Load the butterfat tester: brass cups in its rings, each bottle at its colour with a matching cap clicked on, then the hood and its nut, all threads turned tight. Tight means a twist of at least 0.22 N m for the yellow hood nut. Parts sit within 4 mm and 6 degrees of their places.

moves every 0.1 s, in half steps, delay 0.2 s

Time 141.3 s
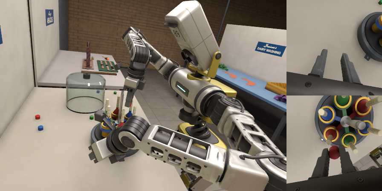C523 R497587419492600503523499597022e488524488 L479603361453577544569500572030e572560312

R500500500497500501500
hold
R499500502500500500500
hold
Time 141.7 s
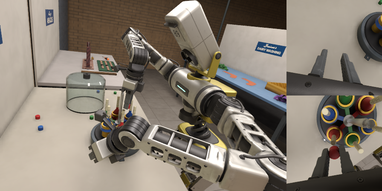C523 R496587418491600502523500597022e488524488 L479603361453577544569500572030e572560312

R495500502
R487502503
R485504504
R485506504
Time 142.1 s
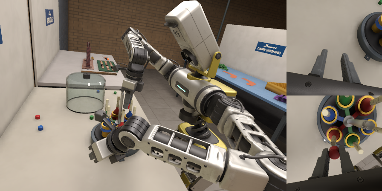C523 R495587418492600502523500597022e488525488 L479603361453577544569500572030e572560312

R490508502
R497510501
R500512500
R500514500
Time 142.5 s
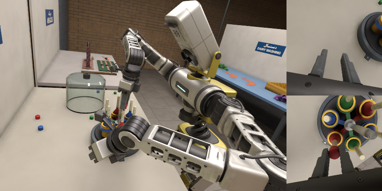C523 R493589419492600502523500597022e487526489 L479603361453577544569500572030e572560312

R500514500
R502514501
R502512501
R500510500
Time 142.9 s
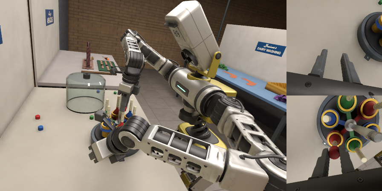C523 R493592419492600502523500597022e487527488 L479603361453577544569500572030e572560312

hold
hold
R500508500
R500512500
R500516500
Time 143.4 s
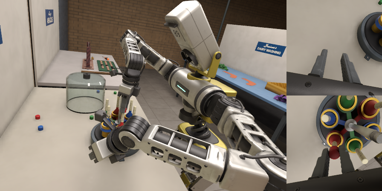C523 R493593419491600502523500597022e486527488 L479603361453577544569500572030e572560312

R500520500
R500524500
R499526502
R499528502
R499528502
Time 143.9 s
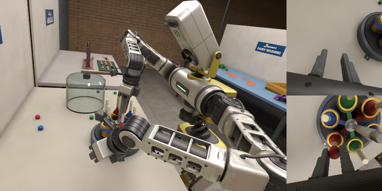C523 R493593419491600501524501597022e486527488 L479603362453577544569500572030e572560312

hold
R499526502
R499518502
R499508502
R499494502
R499482502
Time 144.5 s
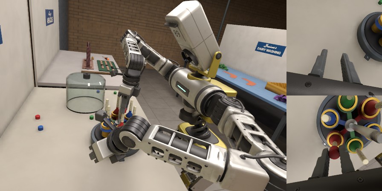C523 R493593419491600502523501597022e486528488 L479603361453577544569500572030e572560312

R500476500
R500480500
hold
R500496500
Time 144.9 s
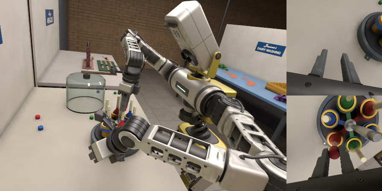C523 R493590419492600502523500597022e487526489 L479603361453577544569500572030e572560312

hold
hold
R500512500
R500522500
R501522498
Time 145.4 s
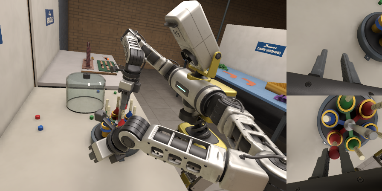C523 R493589419492600502523500597022e487526489 L479603361453577544569500572030e572560312

R500516500500500500514
R500508500
hold
hold
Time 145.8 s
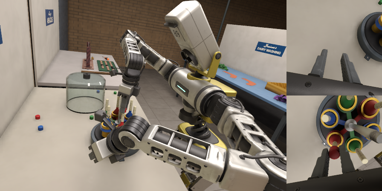C523 R493593419492600502523500597036e486528488 L479603361453577544569500572030e572560312

hold
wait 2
R500484500
R499464502
R498438508
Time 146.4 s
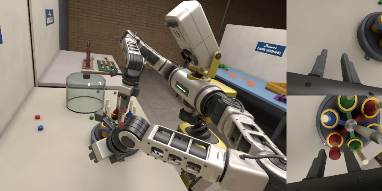C523 R493592419492600502523500597036e486527488 L479603361453577544569500572030e572560312

R496420518
R489422541500498500500
R482438564
R475466586501498498500e511498586
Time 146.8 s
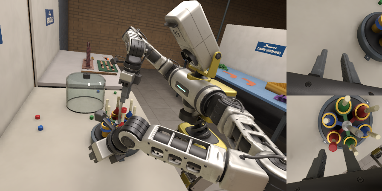C523 R492577423491600502523500597036e489522494 L479603361453577544569500572030e572560312

R475490597501496498500
R475510601
R473520600501498498500
R474528599
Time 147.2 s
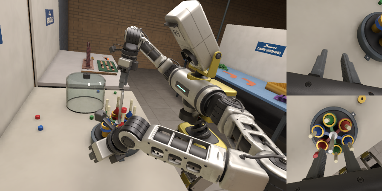C523 R486573443492600501521500598036e492525515 L479603361453577544569500572030e572560312

R476532598501498498506
R479536597
R478540594501500498500
R478542594501500498500e546548574
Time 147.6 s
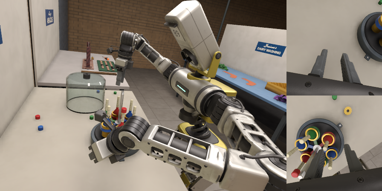C523 R481580465494600501520500598042e497536535 L479603361453577544569500572030e572560312

R478542594501500498500
R481542593501500498500
R481544593501500498500
R483546594499500497500
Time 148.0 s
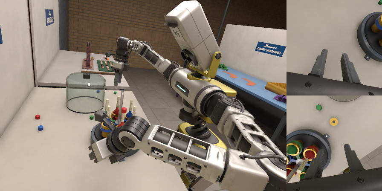C523 R477589486495600501520500598042e508547550 L479603361453577544569500572030e572560312

R483546594
R483546592501500498500
R483546592501502498500
R485546593501502498500
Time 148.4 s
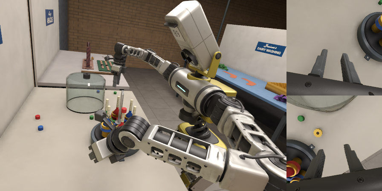C523 R473599506497600500520500598042e521559560 L479603361453577544569500572030e572560312

R487544594501502498500
R487544594501502498500
R489546595501502498500
R490546593501502498500e533522505
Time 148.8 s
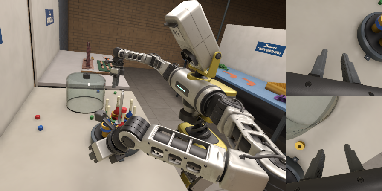C523 R470609527499600500521500598042e531565564 L479603361453577544569500572030e572560312

R492544594501502498500
R492542594500502500500
R493544595
R493544595500502500500
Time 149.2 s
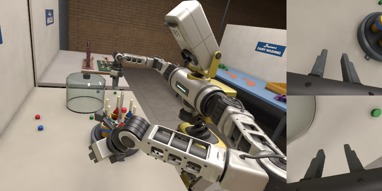C523 R468619547501600500523500597042e537568565 L479603361453577544569500572030e572560312

R492546594
R492544589
R493540581
R494530562503500504500
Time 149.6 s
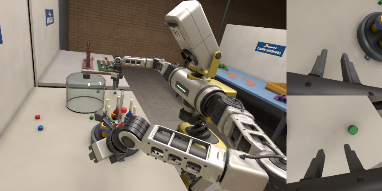C523 R466629568501600499523501597042e537568565 L479603361453577544569500572030e572560312

R496520540
R497508519
R499504506
hold
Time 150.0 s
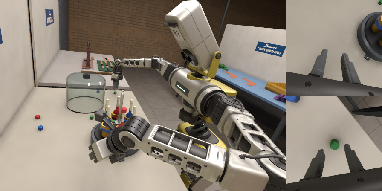C523 R465634578500600500523500597042e535567565 L479603361453577544569500572030e572560312

hold
R502512496
R502526496
R501534498
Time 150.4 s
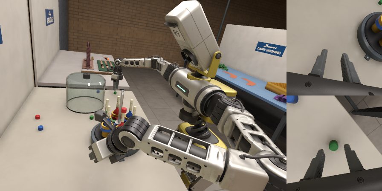C523 R465635578500600500523500597042e535567565 L479603361453577544569500572030e572560312

R498536499
R498528499
R500516500500500500460
R500506500500500500460
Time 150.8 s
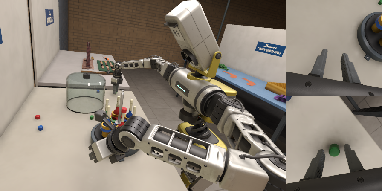C523 R465642577500600500523500597042e533566564 L479603361453577544569500572030e572560312

R500502500500500500476
hold
hold
R500488500
R502472496
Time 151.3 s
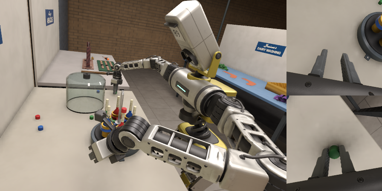C523 R465643577500600500523500597022e533566564 L479603361453577544569500572030e572560312

R506460479
R512456457
R518452433
R520450414e530516503
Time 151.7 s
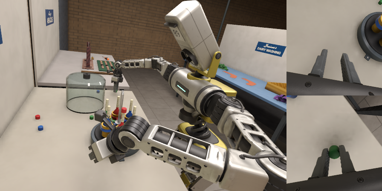C523 R467635573500600500523500597022e538567565 L479603361453577544569500572030e572560312

R522450406
R523452404
R524456402
R522456402
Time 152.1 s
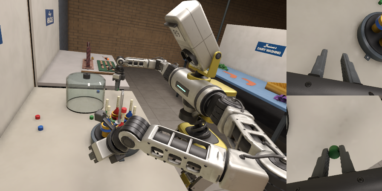C523 R471624553499600501523499597022e543569566 L479603361453577544569500572030e572560312

R522456402
R520456401
R520456401498502499500
R520456401
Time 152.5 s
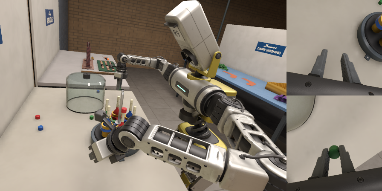C523 R476615532499600501524499597022e540567565 L479603361453577544569500572030e572560312

R520458401
R519458402
R519458402
R518458400
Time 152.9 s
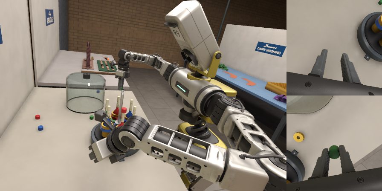C523 R481605510499600501524499597022e529563563 L479603361453577544569500572030e572560312

R520460401e425450458
R520460401e426444452
R520460401498500499500
R523464400
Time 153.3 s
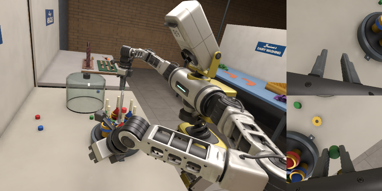C523 R485596489499600501524499597022e512553554 L479603361453577544569500572030e572560312

R525466399
R525468399e442442418
R528472398
R532478400
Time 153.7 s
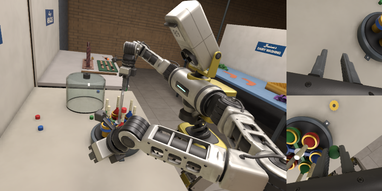C523 R491588467500600501524499597022e497541538 L479603361453577544569500572030e572560312

R538484401498498499500
R544492401
R548500408
R548508417
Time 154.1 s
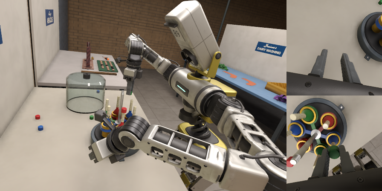C523 R499585445500600501523500597022e489531516 L479603361453577544569500572030e572560312

R539510439e495480428
R526510461
R513506482
hold
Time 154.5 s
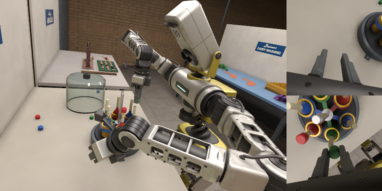C523 R507587431500600500523500597022e487527500 L479603361453577544569500572030e572560312

hold
hold
R495500502
R487502503
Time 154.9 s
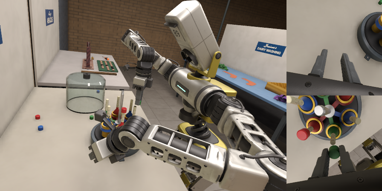C523 R508587430500600500523500597022e487527499 L479603361453577544569500572030e572560312

R485504504
R487506503
R493510501
R497512501
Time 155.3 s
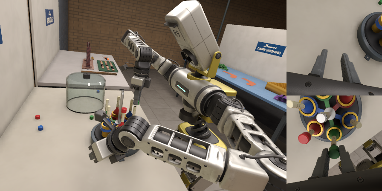C523 R505588431500600500523500597022e486528500 L479603361453577544569500572030e572560312

R500512500
R500512500
R500514500
R500514500
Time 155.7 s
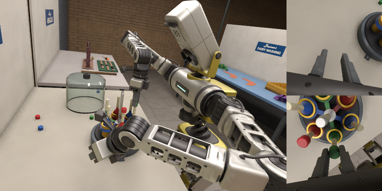C523 R505590431500600500523500597022e486529500 L479603361453577544569500572030e572560312

R500512500
R500510500
hold
hold
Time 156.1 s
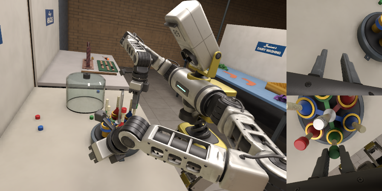C523 R505593431500600500523500597022e485530500 L479603361453577544569500572030e572560312

R500508500
R500512500
R499516502
R499518502
R499522502
R500522500
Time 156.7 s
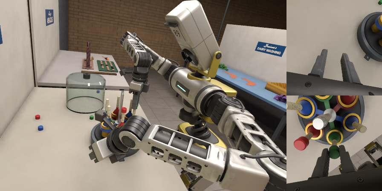C523 R505593431500600500523500597022e485531500 L479603361453577544569500572030e572560312

R499524502
hold
R499524502
hold
R499514502
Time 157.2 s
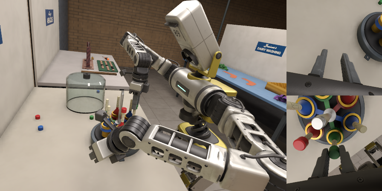C523 R505593431500600499523501597022e485531500 L479603361453577544569500572030e572560312

R499504502
R499492502
R500480500
R500474500
R500480500
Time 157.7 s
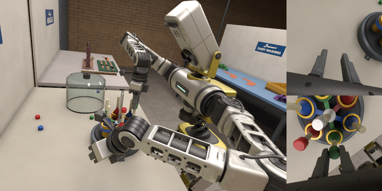C523 R505592431500600500523500597022e485530500 L479603361453577544569500572030e572560312

R500490500
R500496500
hold
hold
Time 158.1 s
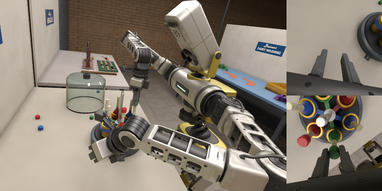C523 R505589431500600500523500597022e486529501 L479603361453577544569500572030e572560312

R500512500
R500524500
R500524500
R500516500500500500514
R500508500
